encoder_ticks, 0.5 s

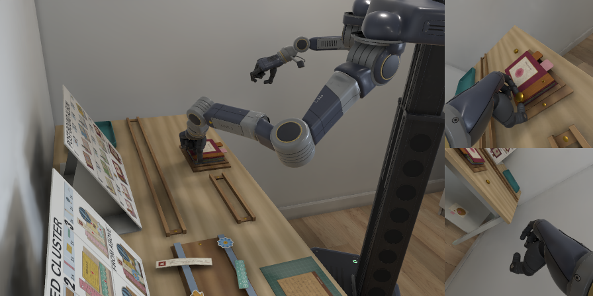R joints 105 75 -101 110 82 -33 -36, 438 -395 140, 33 -17 -93, 83 53 20, 20, tips 16 23 106, 17 72 107, 6 44 74, -10 40 66, -21 39 59. L joints 44 57 -82 71 80 -57 -43, 555 148 28, 0 1 -100, -49 87 1, 14, tips 17 -26 107, 18 -64 108, 7 -45 63, -10 -43 56, -22 -42 51. Torso joints 590. Base. Camera 235 1258 639, 19 -88 -44, -97 -23 4
3245,2905,894,3296,2976,1668,1642,20,16,23,106,17,72,107,6,44,74,-10,40,66,-21,39,59,2548,2696,1120,2854,2962,1394,1557,14,17,-26,107,18,-64,108,7,-45,63,-10,-43,56,-22,-42,51,590,0,0,2048

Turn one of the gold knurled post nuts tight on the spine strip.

3246,2906,895,3297,2977,1667,1642,19,16,23,106,16,72,107,6,44,74,-10,40,66,-21,39,60,2570,2561,1121,3059,2352,1338,2400,16,17,-25,106,17,-69,108,7,-44,73,-10,-41,64,-21,-38,57,590,0,0,2048
